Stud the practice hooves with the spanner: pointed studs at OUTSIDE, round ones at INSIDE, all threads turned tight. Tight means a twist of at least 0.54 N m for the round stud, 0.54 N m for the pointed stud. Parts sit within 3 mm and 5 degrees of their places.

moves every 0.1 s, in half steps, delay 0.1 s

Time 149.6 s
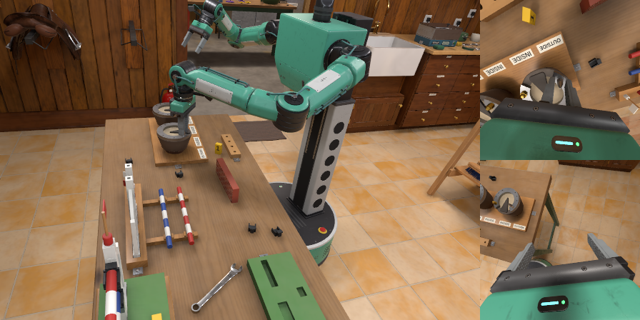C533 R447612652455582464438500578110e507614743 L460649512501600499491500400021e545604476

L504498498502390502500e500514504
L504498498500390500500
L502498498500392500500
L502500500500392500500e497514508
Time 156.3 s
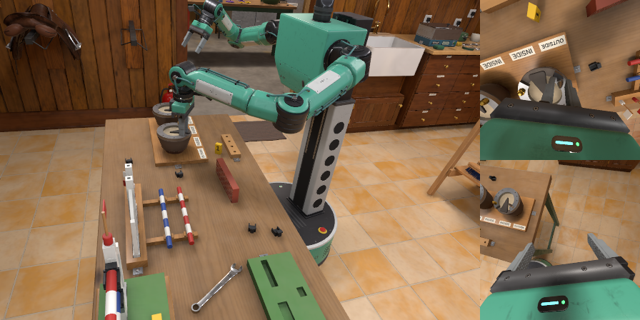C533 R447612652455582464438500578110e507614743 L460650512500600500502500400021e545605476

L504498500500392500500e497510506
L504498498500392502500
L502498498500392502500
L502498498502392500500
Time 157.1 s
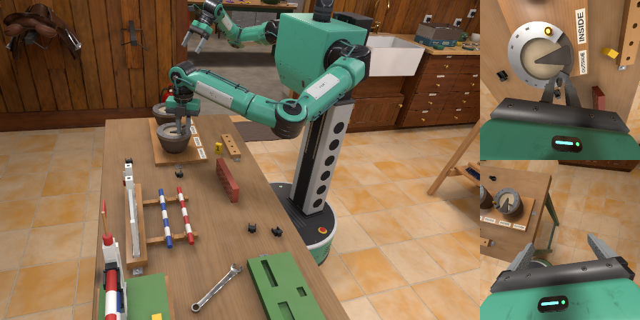C533 R447612652455582464438500578110e507614743 L460650512501600500600499509021e545611479

L502498498500466500500
hold
hold
L504498498500500500479
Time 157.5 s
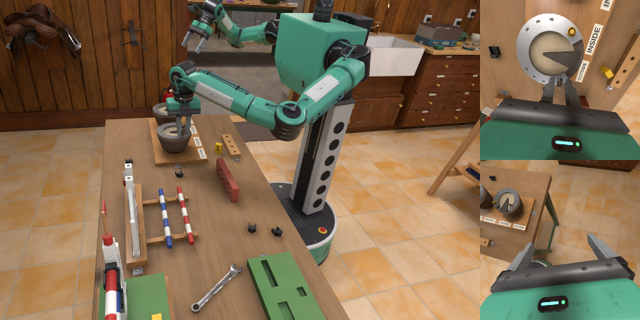C533 R447612652455582464438500578110e507614743 L460650512500600500595500530021e545612479

hold
L502498500
hold
hold
hold
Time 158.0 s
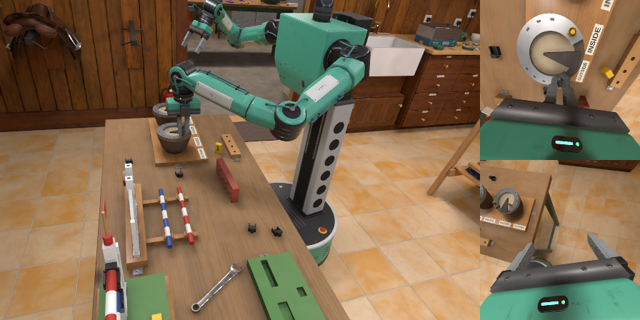C533 R447612652455582464438500578110e507614743 L460650512500600500595500530012e545612479

L504498500500548500500e498486496
L504498500500594500500
L504498500500608500500
L506498501500608500500
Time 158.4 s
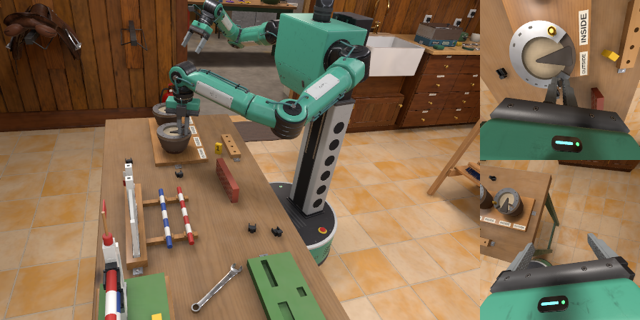C533 R447612652455582464438500578110e507614743 L459650512500600500597500475012e545609478

L506498501498610498500e498480496
L506498501498610498500
L506498501500610498500
L506498501500610498500
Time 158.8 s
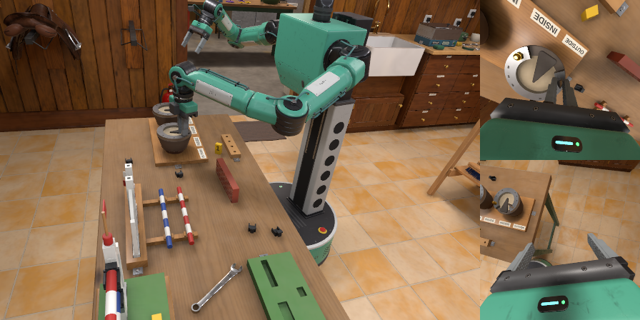C533 R447612652455582464438500578110e507614743 L459650512500600500547500411012e545606477

L506498501500610498500e498484498
L506498501500610498500
L506498501500610498500
L506498499500610500500
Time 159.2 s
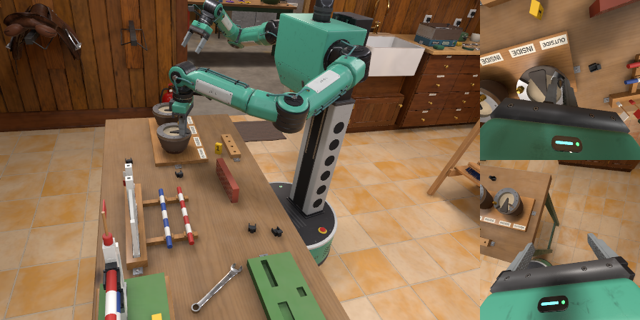C533 R447612652455582464438500578110e507614743 L459650512500600500466500406012e545603476

L506498499498610500500e496486500
L506498499498610498500
L506498499500610498500
L506498499500608500500
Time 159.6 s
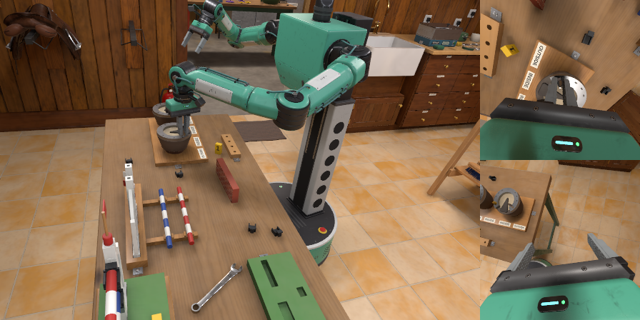C533 R447612652455582464438500578110e507614743 L460650512500600500407500463012e545601475

L504498498498610500500e498488500
L504498498498610500500
L504498498500610500500
L504498498500610498500e496486502
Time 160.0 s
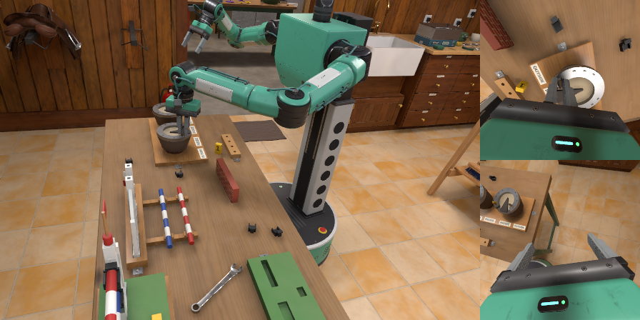C533 R447612652455582464438500578110e507614743 L460650512500600500410500544012e545599475

L504498498498610500500
L504498498498608500500
L504498498500608500500
L504498500500604500500
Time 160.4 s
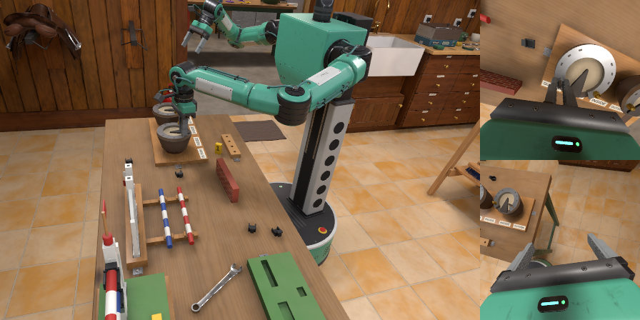C533 R447612652455582464438500578110e507614743 L460650512500600500473500596012e545597475

L504498500500586500500e496490502
L504498500500562500510
L504498500500534500509
hold
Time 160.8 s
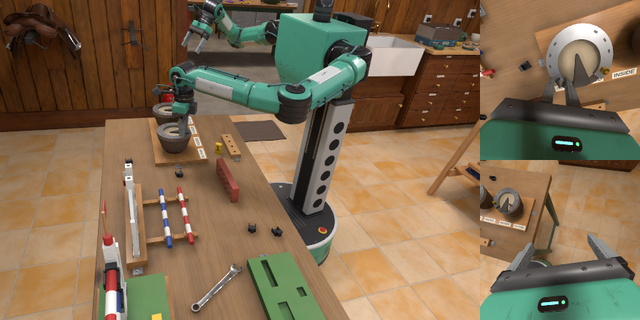C533 R448612652455582464438500578110e507614743 L460650512500600500521500598021e545595474

hold
hold
hold
L502498498500454500500
L502498498500408500500
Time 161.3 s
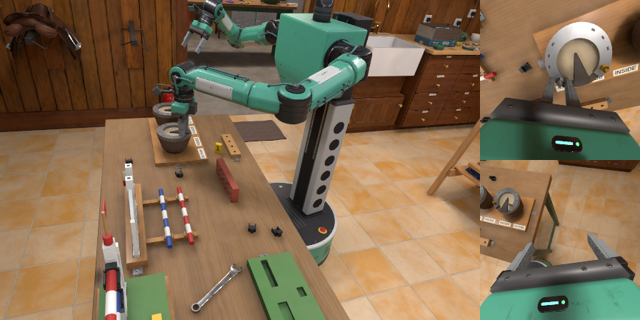C533 R447612652455582464438500578110e507614743 L460650512500600500507500600021e545596474

L502498500500392500500
L502500500500392500500e498504504
L504500500500392500500
L504498498500390500500
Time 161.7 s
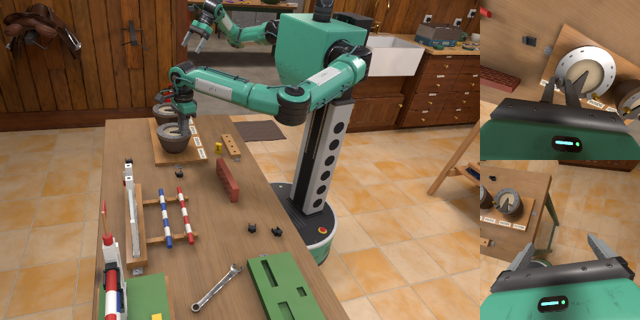C533 R447612652455582464438500578110e507614743 L460650512501600500431500573021e545597475

L504498498500390502500
L502498498500392502500e500506502
L502498500500392500500
L502498500500392500500
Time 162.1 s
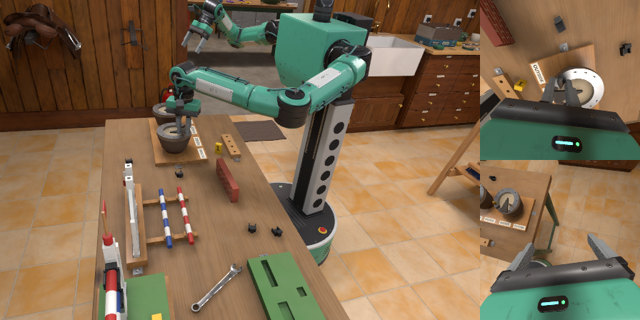C533 R448611652455582464438500578110e507614743 L460650512500600500400500498021e545599475

L502498500500392500500
L504498498500392500500e498508504
L504498498502392502500
L502498498500392502500
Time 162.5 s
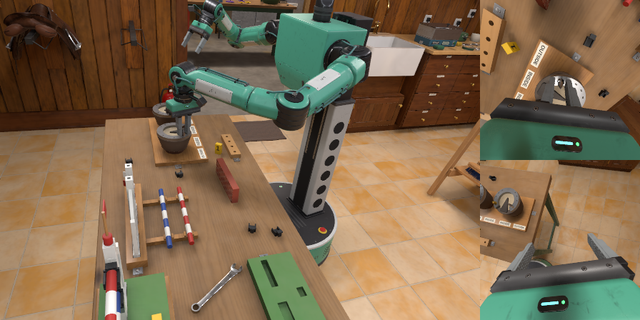C533 R447612652455582464438500578110e507614743 L460650512500600500434500424021e546602475

L502498500500390500500e497508506
L502500500502390500500
L504500498500392500500
L504498498500392500500
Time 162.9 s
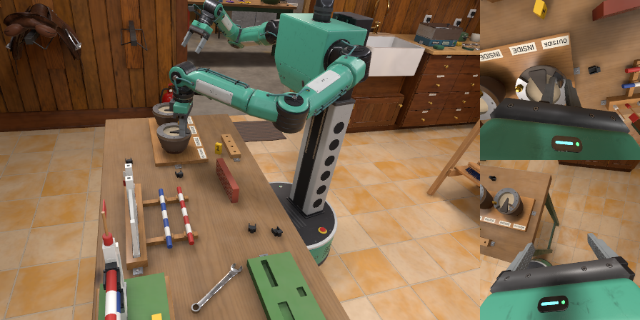C533 R447612652455582464438500578110e507614743 L460650512501600500513500401021e545605476

L502498498500392502500e497510506
L502500498500392500500
L504498500502392500500
L504498500500392502500e500512504
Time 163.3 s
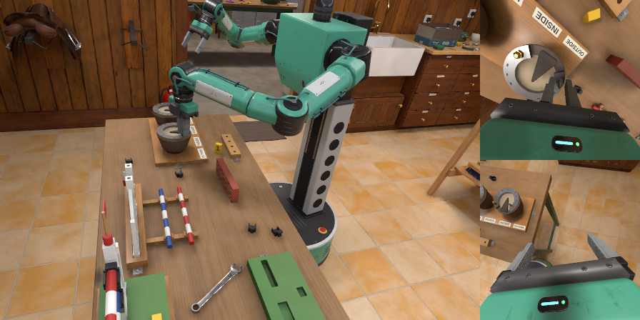C533 R447612652455582464438500578110e508614743 L460650512501600500582499443021e545608477

L502498498500392502500
L502498498500396500500
L504498500500414500500
L502498500500436502500
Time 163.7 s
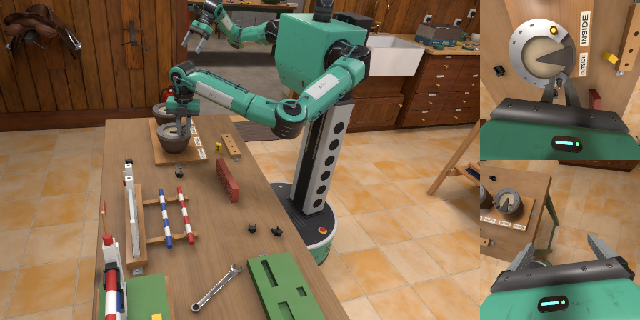C533 R447612652455582464438500578110e507614743 L460650512501600500599499515021e545611479

L502500498500466500500
L502498498500490500500
hold
L504498500500500502479
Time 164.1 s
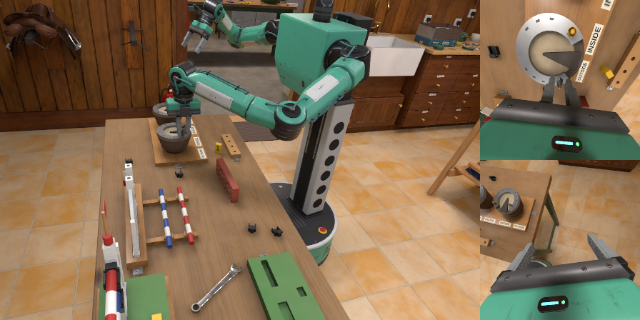C533 R447612652455582464438500578110e507614743 L460650512501600500595500530021e545612479

hold
hold
hold
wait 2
L504498498500548498500e496484498
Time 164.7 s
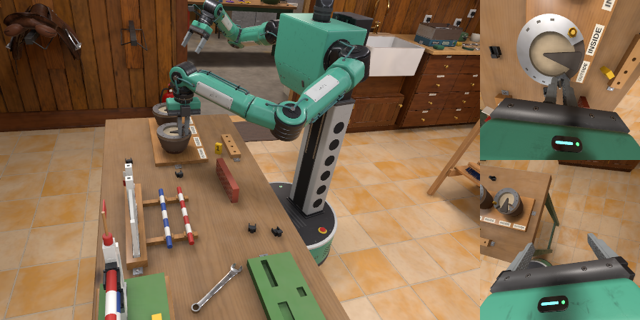C533 R447612652455582464438500578110e507614743 L460650512500600499595501530012e545612479

L504498498500594498500
L504498498500608498500
L504498498500608498500
L504498498500610500500
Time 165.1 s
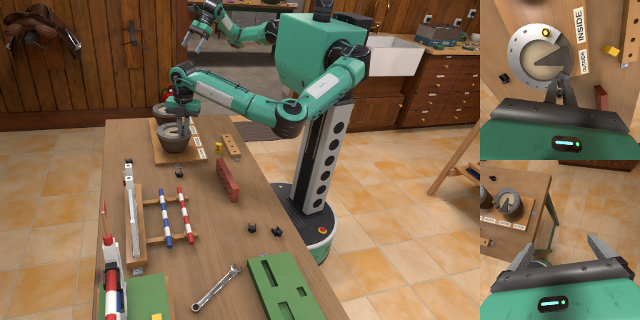C533 R447612652455582464438500578110e507614743 L460650512500600500594500466012e545608478

L504498498500610500500e498482496
L504498498498608500500
L504498498498608500500
L504498498498610498500
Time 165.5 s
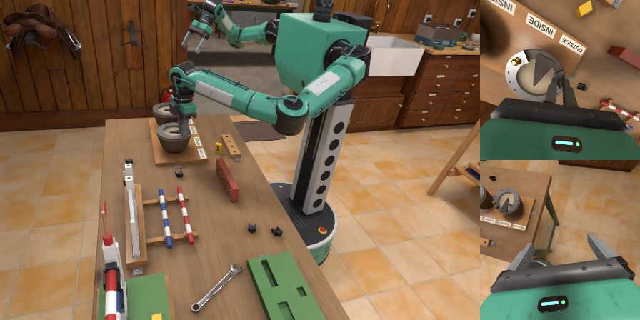C533 R447612652455582464438500578110e507614743 L460650512500600500537500407012e545605476

L504498500500608498500e498482498
L504498500500608500500
L504498500500610500500
L504498500500610500500
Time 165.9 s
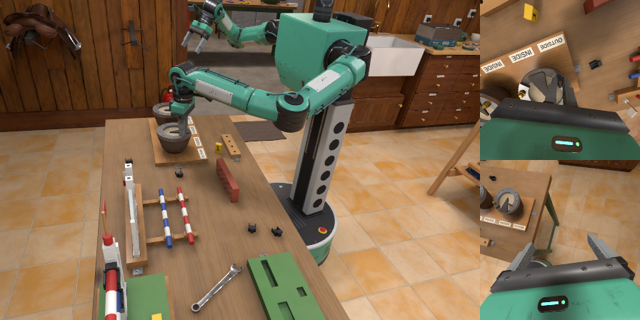C533 R447612652455582464438500578110e507614743 L460650512500600500456500410012e545602476

L504498500498608500500
L504498500498608500500e498488500
L504498500500608500500
L504498500500608498500
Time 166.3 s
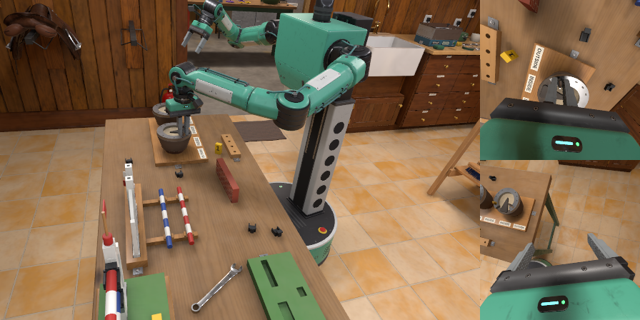C533 R447612652455582464438500578110e507614743 L460650512500600500404500472012e545600475

L504498500500610500500e494486501
L504498500500610500500
L504498500500608500500
L504498500500608500500
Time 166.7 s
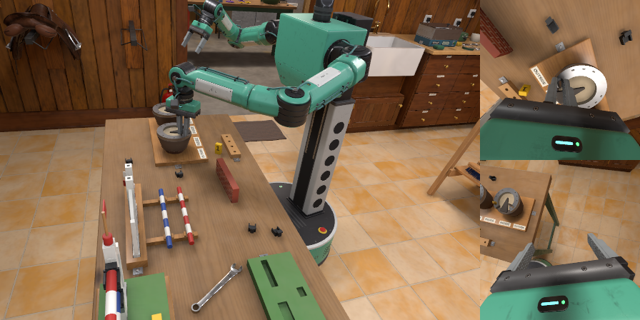C533 R447612652455582464438500578110e507614743 L460650512500600500415500553012e545598475

L504498500500610500500
L504498500500610500500e496490502
L504498500498604500500
L504498500498586500500
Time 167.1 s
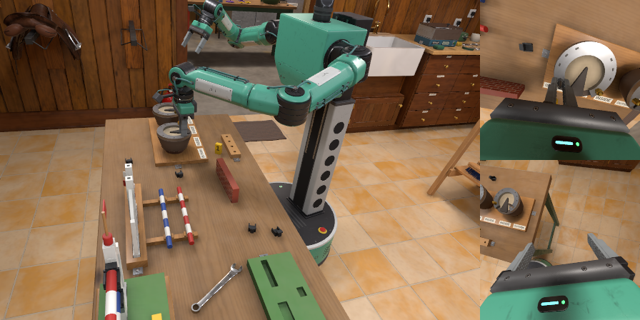C533 R447612652455582464438500578110e507614743 L460650512500600500482500598012e545596475

L504498500500564500510
L504498500500536500509
hold
hold
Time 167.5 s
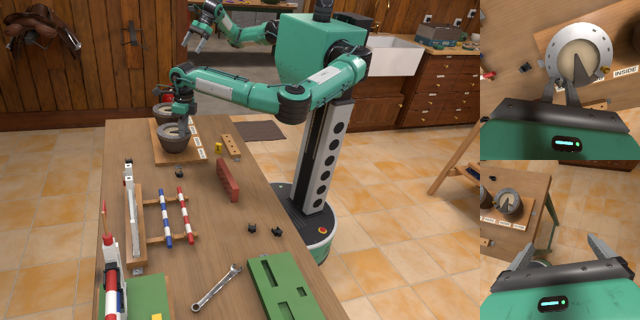C533 R448611652455582464438500578110e507614743 L460650512500600500522500598021e545596474

hold
hold
hold
L504498498502454500500
L504498498502408500500e498500502
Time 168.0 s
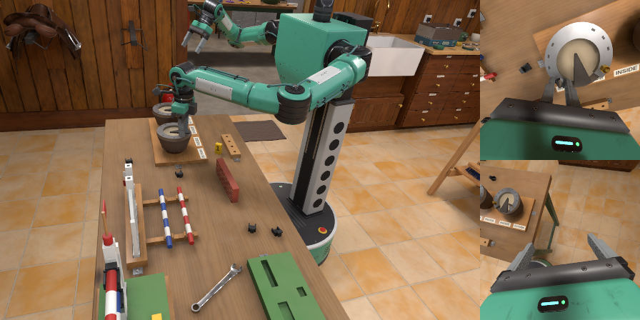C533 R447612652455582464438500578110e507614743 L460650512500600500517500599021e545596475

L502498498500392500500
L502498500500390500500
L502498500500392500500
L504498498500392500500
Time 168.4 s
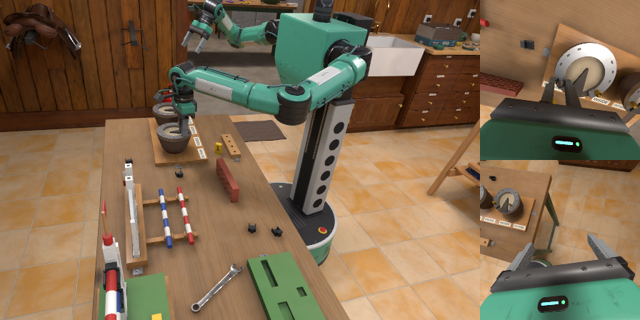C533 R447612652455582464438500578110e507614743 L460650512500600500439500580021e545598475

L504498500500390500500e498506504
L504500500500392500500
L502498498500392502500
L502498498500392502500
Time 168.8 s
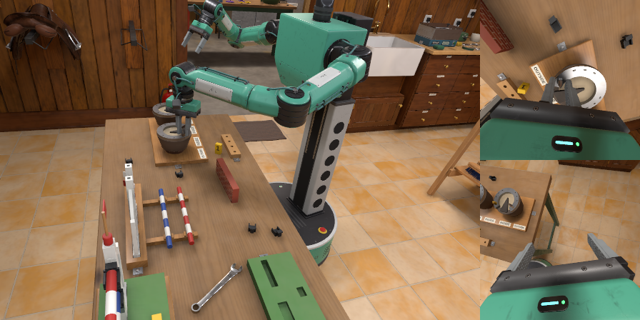C533 R447612652455582464438500578110e507614743 L460650512501600500400501509021e545600475

L502498500500392500500e495506506
L502500500500392500500
L502498498500390500500
L504498498502394500500e498510504
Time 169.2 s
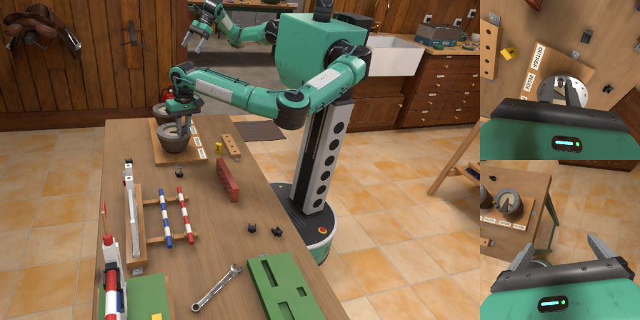C533 R447612652455582464438500578110e507614743 L460650512500600500427500432021e545602476

L504498498502414500500
L504498498500438500500
L502498500500468500500
L502500500500490500500
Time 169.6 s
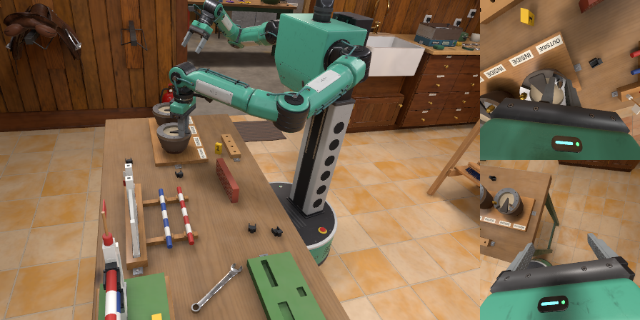C533 R448611652455582464438500578110e507614743 L460650512501600500476500403021e545603476

hold
L504498498500500500479
hold
hold
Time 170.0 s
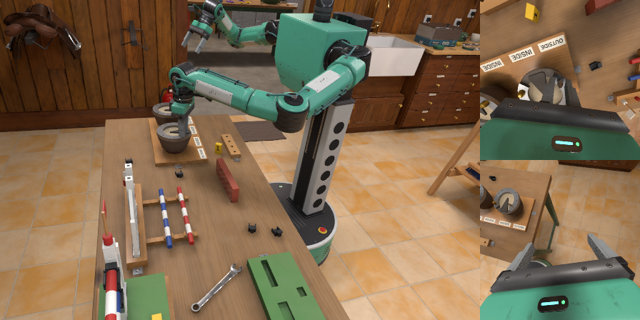C533 R447612652455582464438500578110e507614743 L460650512501600500478500402013e545603476

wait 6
L504496500
hold
hold
L504496500500548502500
L504496500500594500500
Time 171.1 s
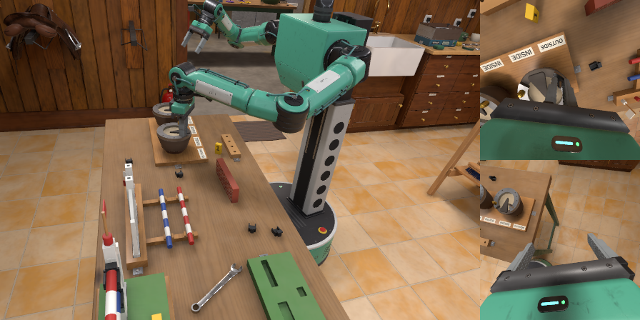C533 R447612652455582464438500578110e507614743 L460650512500600500464500407012e546603476

L504496500500608500500e496484500
L504496500500608500500
L504496500500610500500
L504496500500610500500
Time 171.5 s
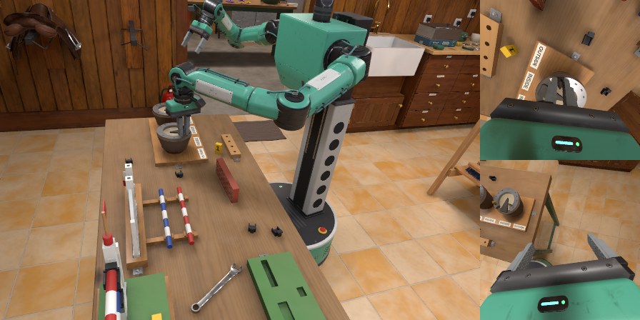C533 R447612652455582464438500578110e507614743 L460650512500600500407500463012e546600475

L504496502500610500500e498486500
L506496503498610500500
L506496503500610500500
L506496503500604498500
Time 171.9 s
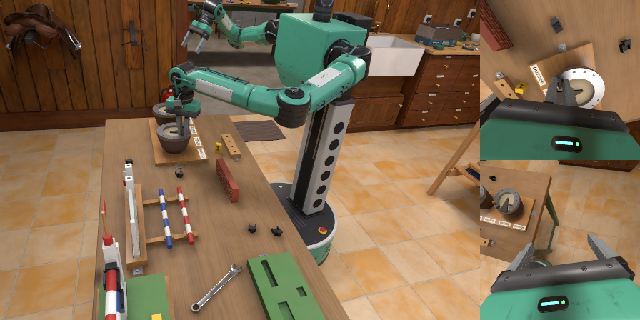C533 R447612652455582464438500578110e508614743 L459650512500600500410500544012e546598475

L506496503500578498500
L506496501500550498500
L506496501500524500500
L508496501500508500500
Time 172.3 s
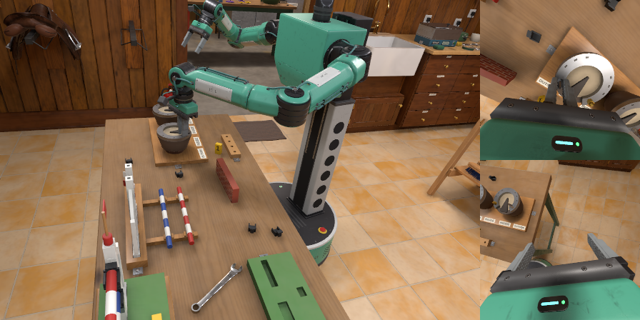C533 R447612652455582464438500578110e508614743 L459650512500600500435500576012e545598475

hold
hold
L504498500500500500500
hold
hold
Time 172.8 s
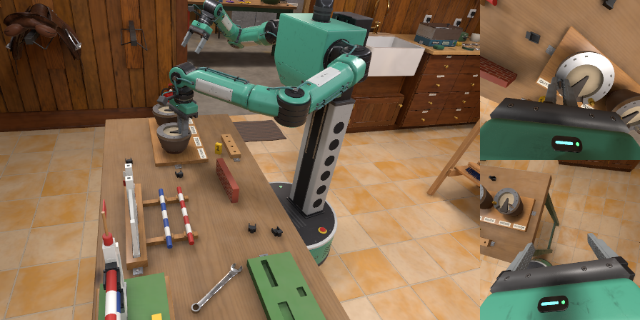C533 R447612652455582464438500578110e508614743 L459650512499600499435500576012e546598475

hold
L502498498500500500500
hold
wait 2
L502498498500500500514
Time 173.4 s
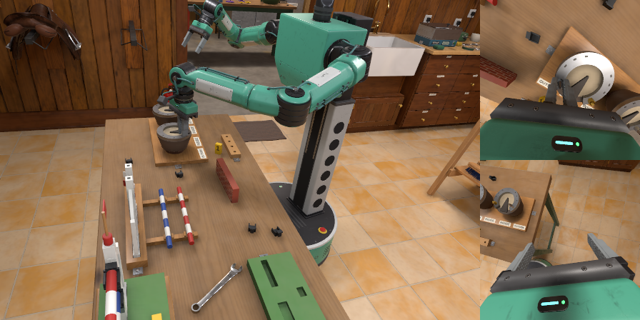C533 R448612652455582464438500578110e507614743 L459650512499600499435500576012e545598475

hold
hold
L504498500
L504494498500500500513
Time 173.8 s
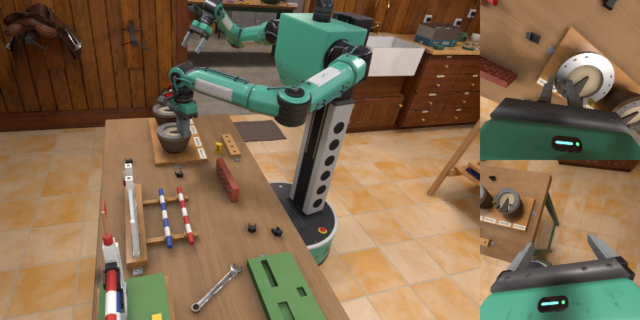C533 R447612652455582464438500578110e507614743 L459650512500600499435500576026e545598475

L509476491500502498500
L515458475
L523454440498498504500
L528460407495496508500
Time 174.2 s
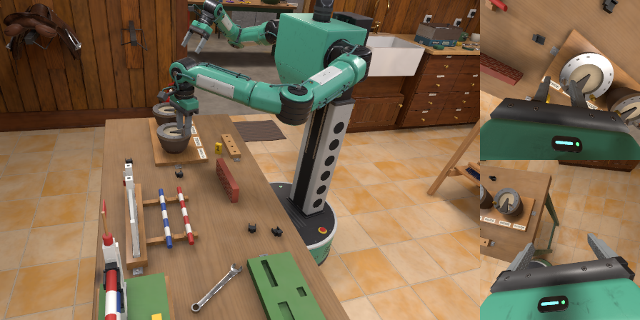C533 R447612652455582464438500578110e507614743 L462643505499600498435501576039e549595471

L532470391493498509500
L532482389491498511500e561488458
L532490389491496511500e561490462
L533494387489496511500e560494466
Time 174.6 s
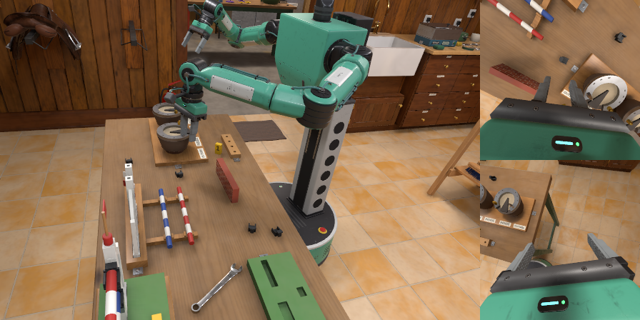C533 R448611652455582464438500578110e508614743 L468639481491599492434500575039e563592461

L533498387489496511500e560498470
L533500387489496513500e561498473
L531502387489496513500e559498476
L531504387489496513500
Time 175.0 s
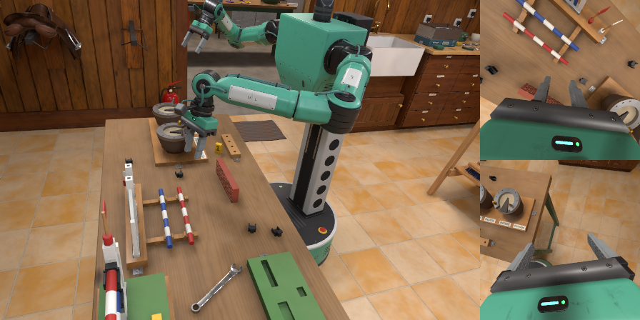C533 R448612652455582464438500578110e507614743 L475639455483597484431500573039e577591455

L530506389487496513500
L532510389487496513500
L532512391487496513500
L532514389487494513500
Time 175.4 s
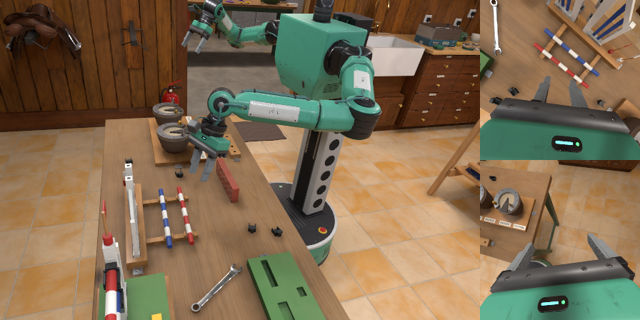C533 R448611652455582464438500578110e507614743 L481642430474593474429500571039e589593452

L532518389489494513500e533506494
L532522391489496511500e527508497
L530524393487496511500e520510498
L532530393487496511500
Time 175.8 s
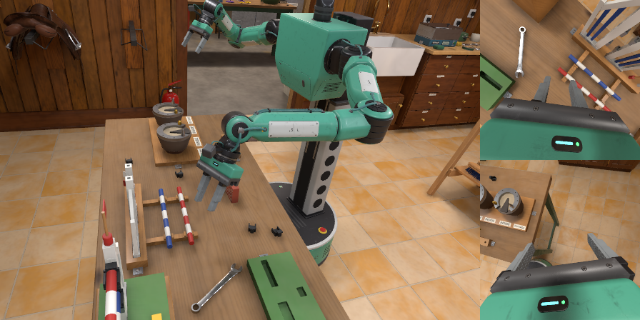C533 R448611652455582464438500578110e508614743 L488647406468588465427500568039e596594451

L530532397489496511500
L529538399489496511500
L529550405489496511500
L526558414489498509500
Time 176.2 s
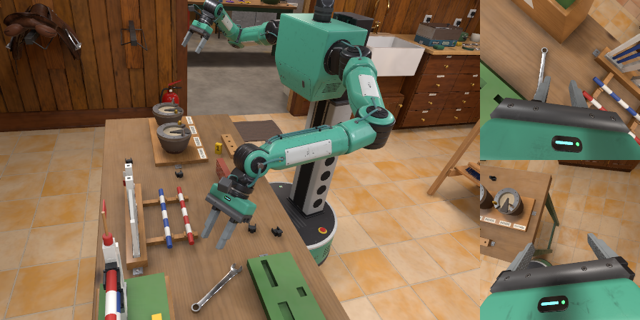C533 R448611652455582464438500578110e507614743 L494656383462582457425500566039e597599451

L517558439493498505500
L509552469496498504500
L503534488
L502518498
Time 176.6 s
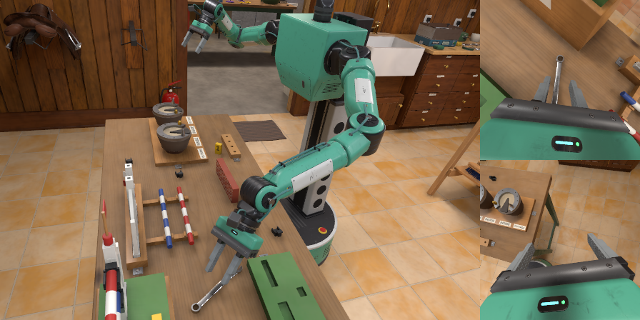C533 R448611651455582464438500578110e507614743 L497668373460579453424500565039e593605453

L502506500
L500502502
L500500504
hold
